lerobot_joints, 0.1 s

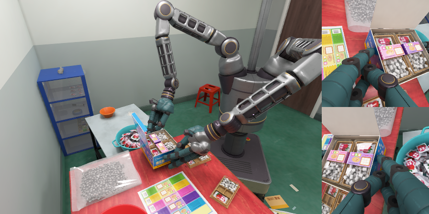R joints 69 40 14 132 152 39 -91, 523 -562 190, 69 -12 -71, -49 -80 -35, 0, tips 0 32 225, 37 16 249, 0 52 253, -37 16 249. L joints -6 79 24 85 26 6 15, 676 -416 192, 10 -73 -67, -86 -41 31, 0, tips 0 -36 223, 37 -14 248, 0 -55 252, -37 -15 249. Torso joints 49. Camera 1384 -266 890, -84 -25 -49, -28 96 -1
{"right_j1.pos": 68.6, "right_j2.pos": 39.6, "right_j3.pos": 13.9, "right_j4.pos": 131.8, "right_j5.pos": 151.5, "right_j6.pos": 38.7, "right_j7.pos": -90.5, "right_grip.pos": 0, "right_thumb_x.pos": 0.0, "right_thumb_y.pos": 32.0, "right_thumb_z.pos": 225.1, "right_index_x.pos": 36.8, "right_index_y.pos": 16.0, "right_index_z.pos": 249.1, "right_middle_x.pos": 0.0, "right_middle_y.pos": 52.1, "right_middle_z.pos": 252.6, "right_ring_x.pos": -36.8, "right_ring_y.pos": 15.8, "right_ring_z.pos": 249.2, "left_j1.pos": -6.4, "left_j2.pos": 79.0, "left_j3.pos": 23.6, "left_j4.pos": 85.2, "left_j5.pos": 25.8, "left_j6.pos": 6.4, "left_j7.pos": 15.2, "left_grip.pos": 0, "left_thumb_x.pos": 0.0, "left_thumb_y.pos": -36.4, "left_thumb_z.pos": 223.1, "left_index_x.pos": 36.8, "left_index_y.pos": -14.2, "left_index_z.pos": 248.4, "left_middle_x.pos": 0.0, "left_middle_y.pos": -55.0, "left_middle_z.pos": 251.9, "left_ring_x.pos": -36.8, "left_ring_y.pos": -14.6, "left_ring_z.pos": 248.5, "t1.pos": 48.8}

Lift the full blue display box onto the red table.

{"right_j1.pos": 67.6, "right_j2.pos": 41.3, "right_j3.pos": 14.4, "right_j4.pos": 131.1, "right_j5.pos": 152.1, "right_j6.pos": 39.5, "right_j7.pos": -91.0, "right_grip.pos": 0, "right_thumb_x.pos": 0.0, "right_thumb_y.pos": 57.1, "right_thumb_z.pos": 202.6, "right_index_x.pos": 36.9, "right_index_y.pos": 4.4, "right_index_z.pos": 245.1, "right_middle_x.pos": 0.0, "right_middle_y.pos": 24.2, "right_middle_z.pos": 250.7, "right_ring_x.pos": -36.9, "right_ring_y.pos": 2.8, "right_ring_z.pos": 245.2, "left_j1.pos": -5.5, "left_j2.pos": 79.8, "left_j3.pos": 23.8, "left_j4.pos": 84.4, "left_j5.pos": 25.4, "left_j6.pos": 7.0, "left_j7.pos": 14.7, "left_grip.pos": 0, "left_thumb_x.pos": 0.0, "left_thumb_y.pos": -54.2, "left_thumb_z.pos": 208.3, "left_index_x.pos": 36.9, "left_index_y.pos": -6.2, "left_index_z.pos": 246.1, "left_middle_x.pos": 0.0, "left_middle_y.pos": -23.9, "left_middle_z.pos": 248.6, "left_ring_x.pos": -36.9, "left_ring_y.pos": -1.4, "left_ring_z.pos": 244.7, "t1.pos": 49.1}
